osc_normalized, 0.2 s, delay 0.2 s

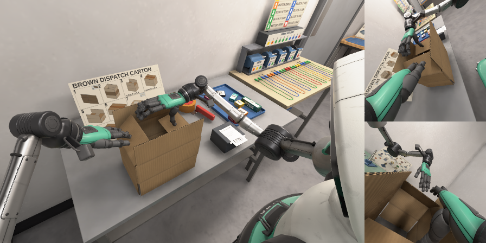R 552 -1 223, 1 56 -83, 2 83 56, 96, tips 15 -37 106, 21 130 107, 4 130 108, -12 131 105, -31 125 83. L 484 212 237, 0 6 -100, -42 91 5, 29, tips 55 -104 74, 27 -143 97, 6 -153 103, -18 -145 97, -40 -121 88. Base. Camera 100 236 692, 59 -46 -66, -56 -82 7

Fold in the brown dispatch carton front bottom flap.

[-0.001, 0.015, -0.056, -0.168, 0.006, 0.002, -1.00, 0.000, 0.000, 0.000, 0.000, 0.000, 0.000, 0.000, 0.000, 0.000, 0.000, 0.000, 0.000, 0.000, 0.000, 0.000, -0.212, -0.159, 0.078, -0.177, -0.094, 0.057, 0.41, 0.000, 0.000, 0.000, 0.000, 0.000, 0.000, 0.000, 0.000, 0.000, 0.000, 0.000, 0.000, 0.000, 0.000, 0.000, -0.001, 0.000, 0.001]
